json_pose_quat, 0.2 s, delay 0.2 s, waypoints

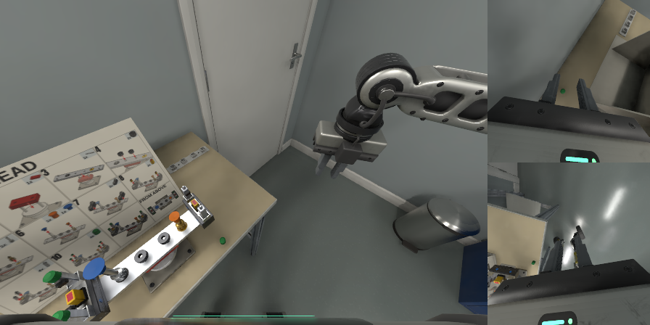R 361 -201 1052, 0 0 -100, -26 -96 0, 24. L 329 639 1000, 61 -29 -74, -42 -91 0, 34. Base. Head 0 49. Camera 118 0 1360, 66 0 -75, 0 -100 0
{"right": {"position": [0.361, -0.201, 1.052], "rotation": [0.001, 0.991, -0.133, 0.000], "gripper": 0.024}, "left": {"position": [0.329, 0.639, 1.000], "rotation": [0.079, 0.910, -0.202, 0.354], "gripper": 0.034}, "base": [0.000, 0.000, 0.000], "head": [0.000, 0.851]}

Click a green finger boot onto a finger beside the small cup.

{"right": {"position": [0.362, -0.202, 1.052], "rotation": [0.001, 0.991, -0.134, -0.004]}, "left": {"position": [0.329, 0.634, 0.950], "rotation": [0.048, 0.918, -0.117, 0.376]}, "head": [-0.001, 0.837]}
